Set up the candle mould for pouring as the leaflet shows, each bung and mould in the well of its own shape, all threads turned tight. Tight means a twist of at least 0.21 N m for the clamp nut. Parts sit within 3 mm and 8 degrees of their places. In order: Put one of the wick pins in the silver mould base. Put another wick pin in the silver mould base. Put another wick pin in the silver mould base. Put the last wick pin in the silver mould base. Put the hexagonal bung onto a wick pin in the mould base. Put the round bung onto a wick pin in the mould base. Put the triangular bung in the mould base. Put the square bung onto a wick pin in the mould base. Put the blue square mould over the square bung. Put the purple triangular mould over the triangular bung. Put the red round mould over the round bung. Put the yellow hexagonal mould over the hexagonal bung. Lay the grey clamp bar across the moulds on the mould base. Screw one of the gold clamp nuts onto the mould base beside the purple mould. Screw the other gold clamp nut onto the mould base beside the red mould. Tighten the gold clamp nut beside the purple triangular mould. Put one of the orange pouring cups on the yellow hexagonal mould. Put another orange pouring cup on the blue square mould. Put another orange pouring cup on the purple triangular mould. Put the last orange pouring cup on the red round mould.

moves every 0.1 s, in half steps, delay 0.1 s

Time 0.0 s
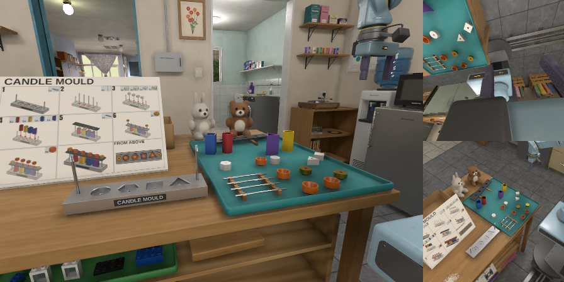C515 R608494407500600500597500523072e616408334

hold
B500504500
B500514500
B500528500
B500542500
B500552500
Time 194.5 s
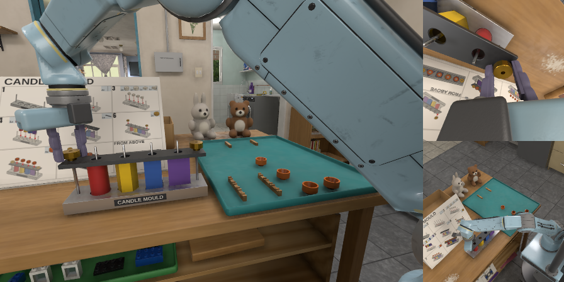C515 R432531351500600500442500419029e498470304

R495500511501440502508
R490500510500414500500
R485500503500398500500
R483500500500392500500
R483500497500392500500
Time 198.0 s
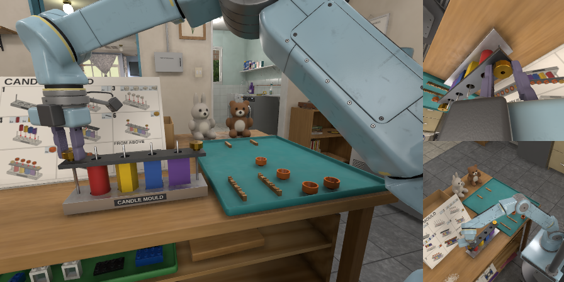C515 R434531347500600500408500539029e513466332

R489502491500604500500
R488502494500604500500
R486502495500606497500
R486502498500608497500
R484502502500610500500
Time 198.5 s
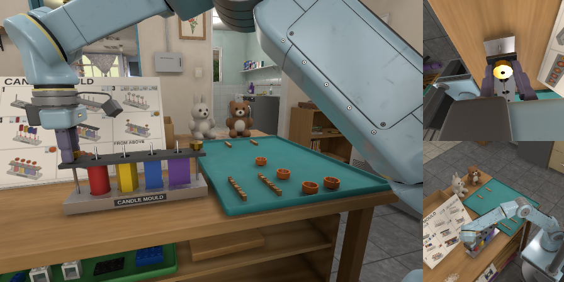C515 R431531345500600500483500598029e509466326

R485502503500610500500
R486502508500610500500
R487502509500608500500
R489502513500608500500
R492502513500608500500
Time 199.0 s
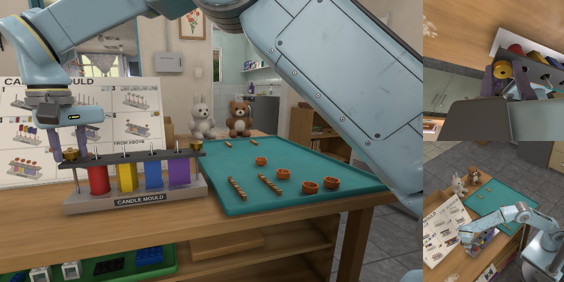C515 R428531346500600500576500565029e505468320

R495502516502610499500
R497502517499610498500
R501502514500608500500
R503502515502610499500
R505502514502610499500
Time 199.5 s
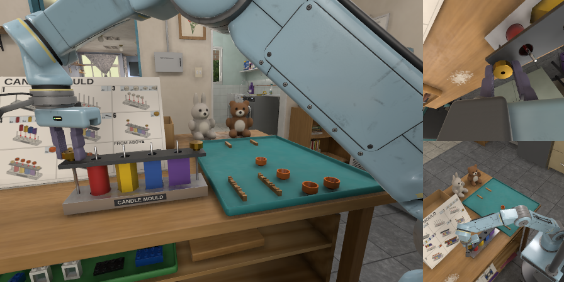C515 R427531349500600500595500468029e501470316

R509502513500610500500
R510502510500608500500
R513502508499610498500
R514502505499610498500
R513502501500608500500
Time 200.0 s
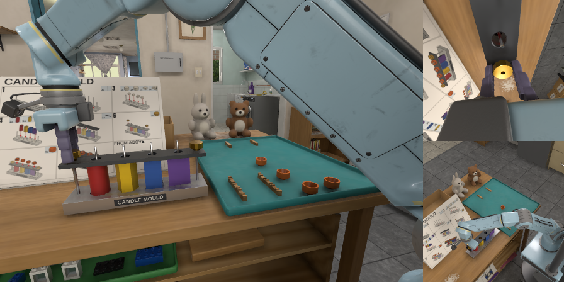C515 R429531352500600500521500402029e499470311

R512502499502604499500
R510502497500590497500
R508502497500568500500
R504502499500540500500
hold
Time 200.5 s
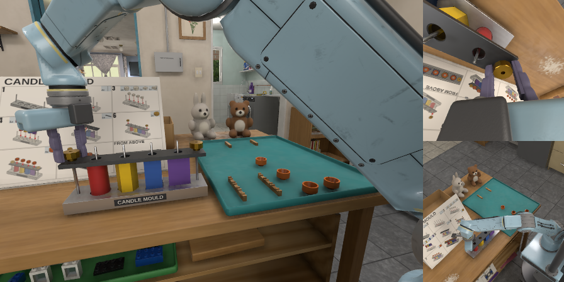C515 R432531351500600500444500417029e498469305

hold
R497502507500472500510
R495502511500440500508
R491502511501416502500
R485502511501398502500
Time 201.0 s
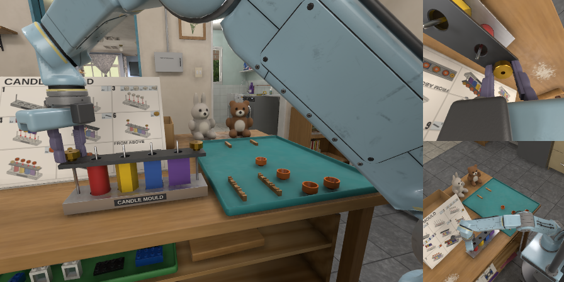C515 R431531352500600499468499405029e499470306

R483502507501388502500
R484502505503388500500
R483500497501386502500
R485498489500390500500
R488500487500388500500
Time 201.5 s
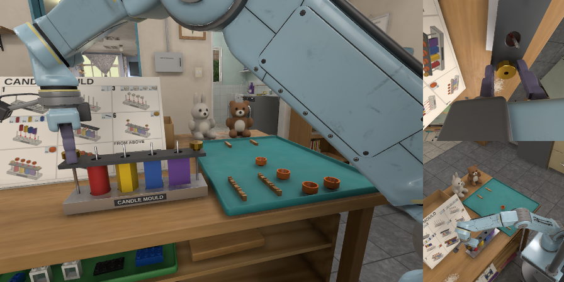C515 R427531352500600500564500423037e499471314

R491500484500388500500
R495498484500390500500
R497500482500390500500
R501500484500390500500
R505500484500390500500
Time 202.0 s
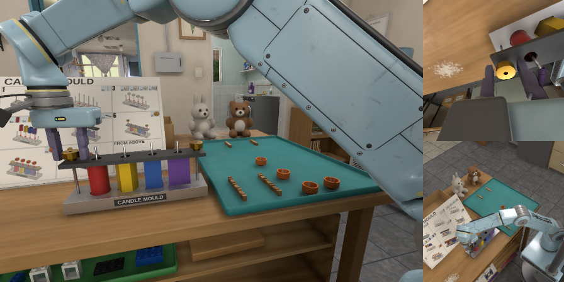C515 R426531348500600500599500517037e501470318

R509498486498388501500
R512500486498390501500
R515500489501388502500
R516500491501392502500
R516500495500392500500
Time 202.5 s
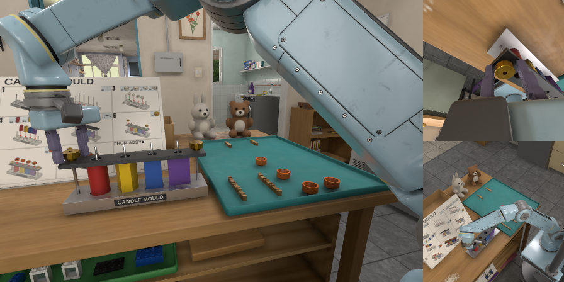C515 R429531344500600500533500594037e506467322

R517500500500392500500
R517500503500390500500
R515500507500394500500
R513500511500396500500
R512500513498396501500
